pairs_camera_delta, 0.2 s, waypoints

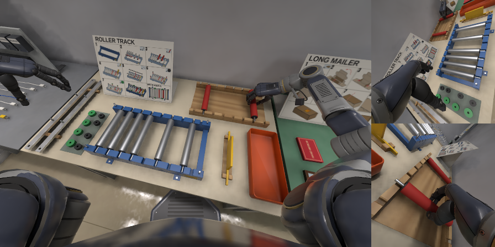R 361 -111 688, -8 40 91, -97 -23 2, 25, tips 15 27 124, 24 67 125, 6 67 125, -10 40 60, -21 40 54. L -448 -93 417, 0 56 83, -82 48 -32, 96, tips 15 12 123, 21 -106 124, 4 -106 125, -13 -107 122, -28 -104 102. Base. Head 0 56. Camera 559, 0 -56 -83

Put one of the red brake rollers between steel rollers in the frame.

R: position x=-5 y=-22 z=-37 rotation rx=+0.1 ry=+0.0 rz=+0.0 grip=-15 thumb thumb_x=+5 thumb_y=+40 thumb_z=-19 index index_x=-3 index_y=-21 index_z=-8 middle middle_x=-1 middle_y=-19 middle_z=-9 ring ring_x=+0 ring_y=+1 ring_z=-2 little little_x=+0 little_y=+0 little_z=-2 | L: position x=+0 y=+0 z=+0 | base forward=+0 left=+0 turn_left=+0.0 | head pan=+0.1 tilt=+0.0
